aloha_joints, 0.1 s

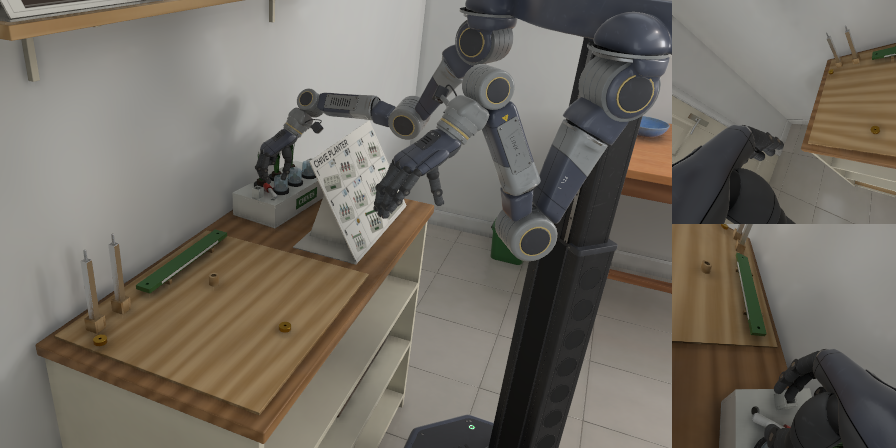R joints 65 43 -22 43 49 -65 -66, 466 -590 143, 1 -1 -100, 99 11 1, 34, tips 15 22 125, 24 71 125, 6 72 126, -10 40 66, -22 39 60. L joints -13 26 1 126 -8 -115 5, 428 145 385, 0 0 -100, -100 0 0, 96, tips 15 12 123, 21 -106 124, 4 -106 125, -13 -107 122, -28 -104 102. Torso joints 836. Base. Camera 924 1025 835, -34 -83 -45, -93 35 5
[-0.226, 0.457, 0.023, 2.199, -0.145, -2.015, 0.096, 1.00, 0.015, 0.012, 0.123, 0.021, -0.106, 0.124, 0.004, -0.106, 0.125, -0.013, -0.107, 0.122, -0.028, -0.104, 0.102, 1.136, 0.754, -0.391, 0.743, 0.852, -1.128, -1.148, 0.35, 0.015, 0.022, 0.125, 0.024, 0.071, 0.125, 0.006, 0.072, 0.126, -0.010, 0.040, 0.066, -0.022, 0.039, 0.060, 0.836, 0.000, 0.000, 0.000]

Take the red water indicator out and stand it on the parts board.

[-0.227, 0.457, 0.023, 2.197, -0.146, -2.014, 0.096, 1.00, 0.015, 0.012, 0.123, 0.021, -0.106, 0.124, 0.004, -0.106, 0.125, -0.013, -0.107, 0.122, -0.028, -0.104, 0.102, 1.126, 0.759, -0.387, 0.700, 0.864, -1.105, -1.193, 0.25, 0.015, 0.028, 0.125, 0.023, 0.066, 0.125, 0.006, 0.067, 0.126, -0.010, 0.040, 0.065, -0.022, 0.039, 0.060, 0.836, 0.000, 0.000, 0.000]
